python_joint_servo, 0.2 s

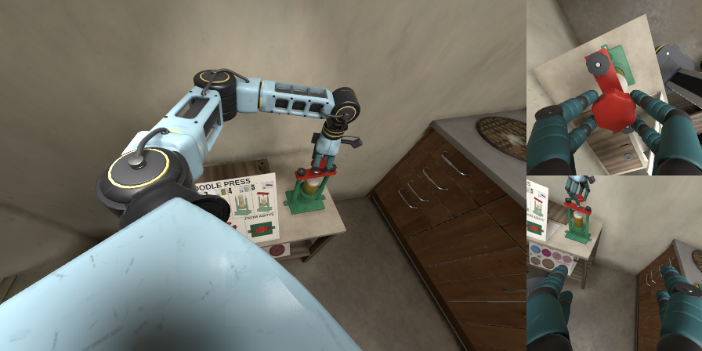R joints 0 59 29 110 -74 85 -153, 456 -335 453, 45 68 -58, 89 -33 31, 112, tips 19 -66 131, 19 66 131, -19 66 131, -19 -66 131. L joints 83 47 -90 94 -95 86 -98, 505 218 279, 0 1 -100, -82 -58 0, 38, tips 19 27 130, 19 -28 131, -19 -27 131, -19 28 131. Torso joints 861. Base. Head 49 54. Camera 101 54 751, 38 44 -81, 75 -66 0
right.servo_j([-0.005, 1.031, 0.502, 1.919, -1.289, 1.479, -2.676])
right.gripper.move(0.112)
right.move_thumb(0.019, -0.066, 0.131)
right.move_index(0.019, 0.066, 0.131)
right.move_middle(-0.019, 0.066, 0.131)
right.move_ring(-0.019, -0.066, 0.131)
left.servo_j([1.456, 0.828, -1.570, 1.640, -1.659, 1.496, -1.709])
left.gripper.move(0.038)
left.move_thumb(0.019, 0.027, 0.130)
left.move_index(0.019, -0.028, 0.131)
left.move_middle(-0.019, -0.027, 0.131)
left.move_ring(-0.019, 0.028, 0.131)
torso.move(0.861)
base.move(0.000, 0.000, 0.000)
head.move(0.849, 0.949)

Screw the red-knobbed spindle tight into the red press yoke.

left.servo_j([1.457, 0.832, -1.570, 1.644, -1.658, 1.497, -1.716])
left.gripper.move(0.044)
left.move_thumb(0.019, 0.031, 0.130)
left.move_index(0.019, -0.032, 0.131)
left.move_middle(-0.019, -0.031, 0.131)
left.move_ring(-0.019, 0.031, 0.131)
head.move(0.847, 0.949)
